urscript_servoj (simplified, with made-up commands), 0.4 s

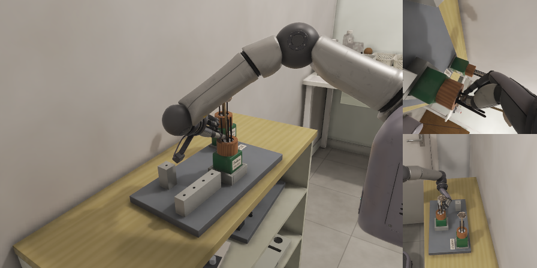R joints 121 -7 33 74 100 100 -107, 518 -117 153, -45 -68 -58, 82 -58 5, 0, tips 12 33 104, 13 47 105, 5 37 61, -8 34 54. Torso joints 774. Base. Camera 40 543 548, 58 -69 -43, -78 -62 -5
servoj([2.1192, -0.1208, 0.5830, 1.2935, 1.7534, 1.7393, -1.8743])
rq_move(255)
set_thumb([0.012, 0.033, 0.104])
set_index([0.013, 0.047, 0.105])
set_middle([0.005, 0.037, 0.061])
set_ring([-0.008, 0.034, 0.054])
set_torso([0.774])
set_base([0.000, 0.000, 0.0000])

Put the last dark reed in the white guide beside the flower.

rq_move(245)
set_thumb([0.012, 0.028, 0.105])
set_index([0.013, 0.052, 0.106])
set_base([0.000, 0.000, 0.0001])
